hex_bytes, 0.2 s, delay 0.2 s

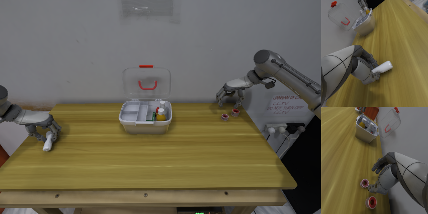R 322 440 601, 0 100 0, -94 0 34, 48, tips 13 19 134, 26 82 135, 7 83 135, -11 44 71. L -464 503 449, 0 100 0, -91 0 -41, 14, tips 16 -34 133, 25 -63 135, 7 -66 135, -11 -45 65. Base. Head 5 37. Camera 1277, 0 60 80, 100 0 0

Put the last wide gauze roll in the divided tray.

8008008008008008008A080080080080080080080080080080080080083B67670A8027FF88CDD580280E81080080080080080080080080280D800800800800800
